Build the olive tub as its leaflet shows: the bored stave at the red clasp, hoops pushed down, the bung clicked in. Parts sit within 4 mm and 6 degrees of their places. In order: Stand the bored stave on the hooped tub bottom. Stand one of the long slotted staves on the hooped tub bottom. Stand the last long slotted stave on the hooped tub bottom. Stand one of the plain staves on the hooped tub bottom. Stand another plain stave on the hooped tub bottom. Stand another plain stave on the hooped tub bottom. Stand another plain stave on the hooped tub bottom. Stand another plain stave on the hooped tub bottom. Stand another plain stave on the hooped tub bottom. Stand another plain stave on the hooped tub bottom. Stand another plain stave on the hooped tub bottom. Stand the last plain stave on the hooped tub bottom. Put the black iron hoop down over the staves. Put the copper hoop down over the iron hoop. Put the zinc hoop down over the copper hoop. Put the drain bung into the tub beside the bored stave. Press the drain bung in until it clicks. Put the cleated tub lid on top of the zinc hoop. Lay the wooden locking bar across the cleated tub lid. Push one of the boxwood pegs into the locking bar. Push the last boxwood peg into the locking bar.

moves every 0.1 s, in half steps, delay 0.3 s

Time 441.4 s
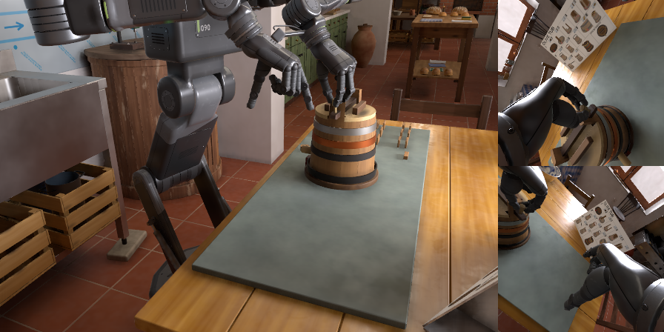C525 R515557451501600500598499478072t515488623i515606624m506544574r490540566l479539560e413514455 L552568496510599513435497576006t515465624i524443626m505445624r490457556l478459551e573505576

L501518502
L501516502
hold
L500502504
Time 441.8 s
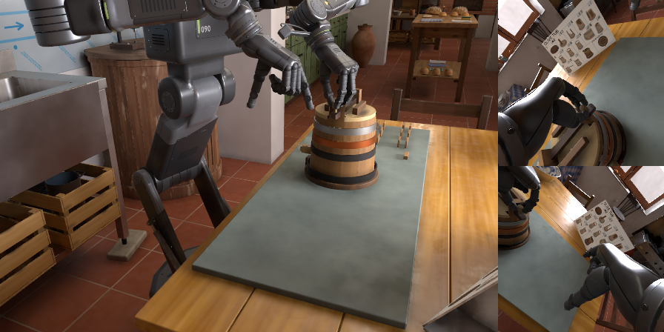C525 R515557451501600500598499478072t515488623i515606624m506544574r490540566l479539560e413515455 L553570498503600499435503576006t515465624i524443626m505444624r490457556l478459551e578509584

hold
hold
Lt500494498m501500500
hold
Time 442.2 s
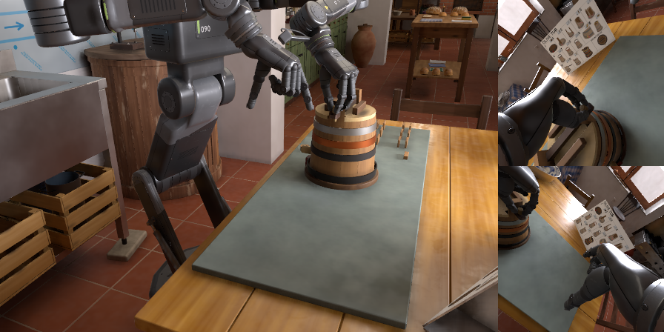C525 R515557451501600500598499478072t515488623i515606624m506544574r490540566l479539560e413515455 L553573498503600499435503576006t515465624i524443626m505444624r490457556l478459551e578510583

Lt500493498i499506498m500501500
Lt501492498
Lt501491497i499507497m500503499
hold
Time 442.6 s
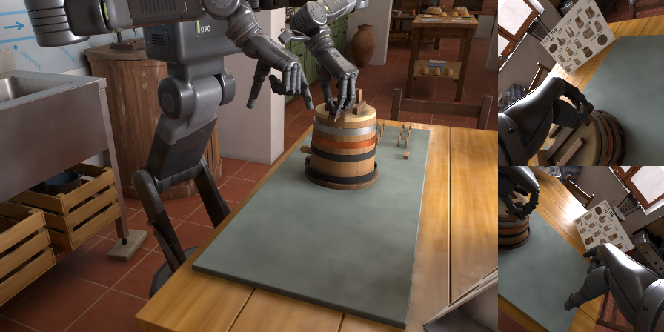C525 R515557451501600500598499478072t515488623i515606624m506544574r490540566l479539560e413515455 L553573498503600499435503576006t515465624i524443626m506444624r490457556l478459551e578510583

Lt501493498i499506498m500502499
Lt501495499i499504499m500501500
hold
hold
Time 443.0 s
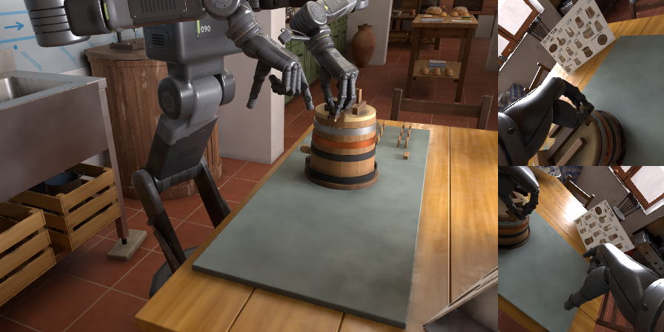C525 R515557451501600500598499478072t515488623i515606624m506544574r490540566l479539560e413515455 L553573498503600499435503576006t515464624i524444625m506444624r490457556l478459551e578510583

Lt501493498i499505498m500502499
Lt501494498m500501499
Li499504498
hold
hold
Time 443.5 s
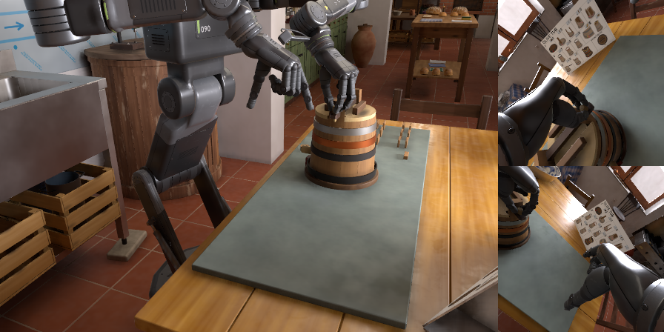C525 R515557451501600500598499478072t515488623i515606624m506544574r490540566l479539560e413515455 L553573498503600499435503576006t515465624i524443625m506444624r490457556l478459551e578510583

hold
hold
hold
hold
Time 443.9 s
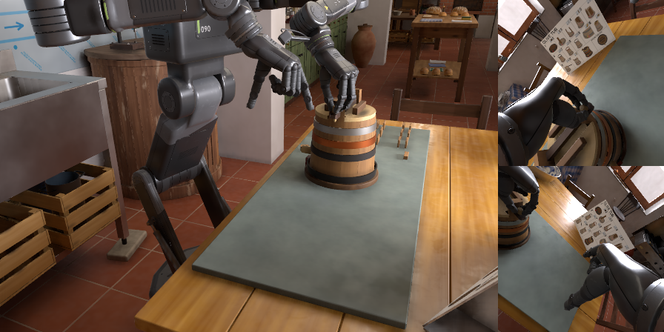C525 R515557451501600500598499478072t515488623i515606624m506544574r490540566l479539560e413515455 L553573498503600499435503576006t515465624i524443625m506444624r490457556l478459551e578510583

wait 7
Lt501496499i499503499
Lt500499500i500501500m500501500
Lt500501500i500499500m500499500
Lt500501500i500498500m500498500
Lt500502500i500497500m500497500
Lt500503500i500497500m500497500
Lt500507500i500491500m500493500r500501502l500501501
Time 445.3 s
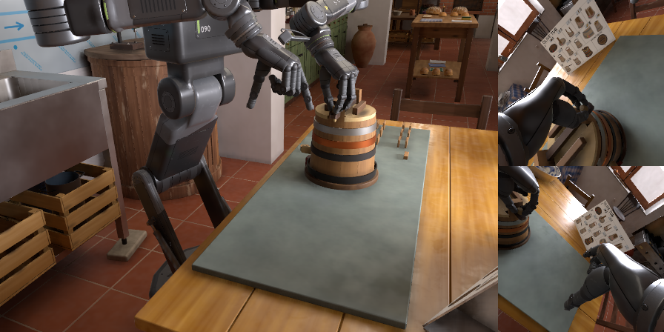C525 R515557451501600500598499478072t515488623i515606624m506544574r490540566l479539560e413515455 L553573498503600499435503576007t514466624i524443625m506444624r490457556l478459551e578510583

Lt500512500i501484500m500487501r500503503l501503503
Lt500512500i500485500m500487501r500502506l501502505
Lt500511500i499492500r500501504l500501503
Lt500508500m500496500l500500502
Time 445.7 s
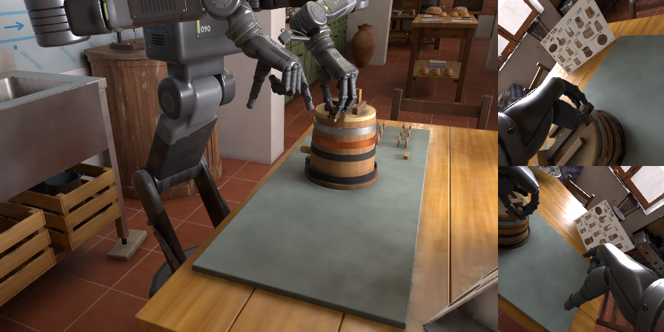C525 R515557451501600500598499478072t515488623i515606624m506544574r490540566l479539560e413515455 L553573498503600499435503576015t515469624i524439625m506439624r490457556l478459551e578510583

Lt500503500r500500502l500499503
Lt500499500m500499500
Lr500500502l500499503
L498492501r500500502l500500502
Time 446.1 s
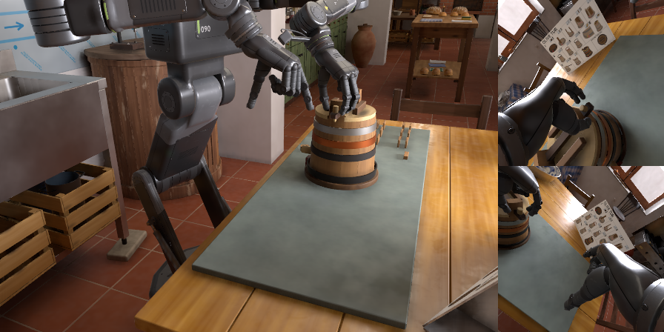C525 R515557451501600500598499478072t515488623i515606624m506544574r490540566l479539560e413515455 L553573498503600499435502576041t515482624i524425625m506427625r490459561l478461555e578510583

L496476497r500500502
L492460490r500500502
L488448486l501501500
L480440488e491466484
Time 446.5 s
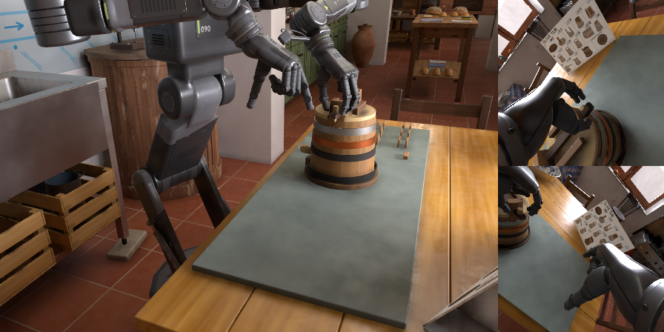C525 R515557451501600500598499478072t515488623i515606624m506544574r490540566l479539560e413515455 L553573498503600499435502576041t515481624i523426625m506426625r490459563l478460558e578510583

L467428502e492458490
L457422522e495454498
L450430542e496458505
L449432549e495454507
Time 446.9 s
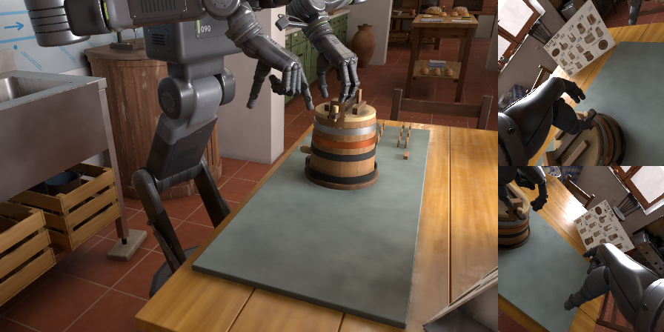C525 R515557451501600500598499478072t515488623i515606624m506544574r490540566l479539560e413514455 L551565495503600499435503576041t515481624i523426625m506426625r490460566l478461559e576505581

L458452544
L472470532
L486484517
L498496508501500502500
